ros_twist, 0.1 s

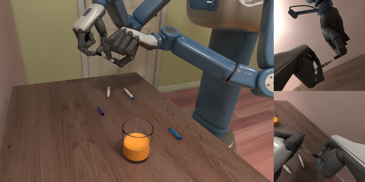R 730 1 156, -20 7 -98, 97 17 -18, 0, tips 25 53 154, 26 79 157, 9 64 89, -15 61 80, -31 59 72. L 716 113 163, 74 7 -67, -66 -13 -74, 0, tips 24 -52 154, 27 -78 157, 9 -64 89, -15 -61 80, -31 -59 72. Camera 983 772 394, -46 -77 -44, -87 49 6

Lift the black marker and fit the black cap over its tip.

right_twist: {linear: {x: -0.013, y: 0.026, z: -0.002}, angular: {x: -0.04, y: 0.00, z: -0.03}}
right_gripper: {position: 0.001}
right_thumb: {thumb_x: 0.000, thumb_y: 0.000, thumb_z: 0.000}
right_index: {index_x: 0.000, index_y: 0.000, index_z: 0.000}
right_middle: {middle_x: 0.000, middle_y: 0.000, middle_z: 0.000}
right_ring: {ring_x: 0.000, ring_y: 0.000, ring_z: 0.000}
right_little: {little_x: 0.000, little_y: 0.000, little_z: 0.000}
left_twist: {linear: {x: 0.000, y: 0.001, z: 0.000}, angular: {x: 0.00, y: 0.00, z: 0.00}}
left_gripper: {position: 0.000}
left_thumb: {thumb_x: 0.000, thumb_y: 0.000, thumb_z: 0.000}
left_index: {index_x: 0.000, index_y: 0.000, index_z: 0.000}
left_middle: {middle_x: 0.000, middle_y: 0.000, middle_z: 0.000}
left_ring: {ring_x: 0.000, ring_y: 0.000, ring_z: 0.000}
left_little: {little_x: 0.000, little_y: 0.000, little_z: 0.000}
